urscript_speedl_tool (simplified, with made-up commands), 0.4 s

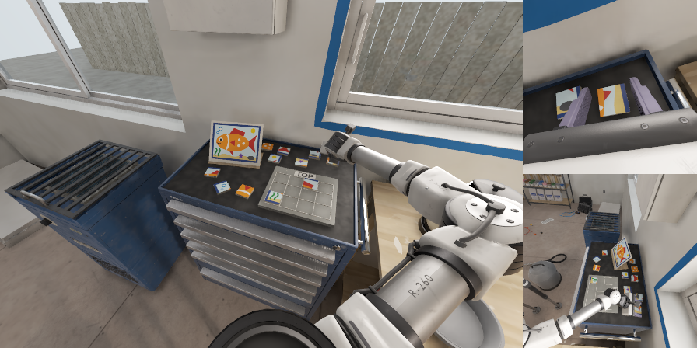R 308 465 651, 33 64 69, 90 1 -43, 61. Base. Camera 1468, 0 66 75, 100 0 0

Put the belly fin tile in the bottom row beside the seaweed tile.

speedl(in_tool([-0.034, -0.003, 0.022, 0.00, 0.00, 0.00]), a=5)
rq_move(114)
set_base([0.000, 0.000, 0.000])
